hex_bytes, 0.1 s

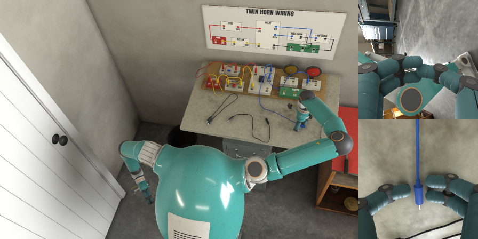R 378 1482 913, 1 100 -1, 62 0 78, 18, tips 0 -18 129, 12 17 130, -12 17 130. L -478 1885 702, 40 38 -83, -21 92 32, 0, tips 0 6 129, 12 -3 130, -12 -3 130. Base. Camera 2340, -13 82 56, 99 16 0

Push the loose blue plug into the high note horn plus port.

800800800800800800E9C80081F7FF8007E07FA8007DF7FF800800800800800800FFF800800800800800800800800800800800800
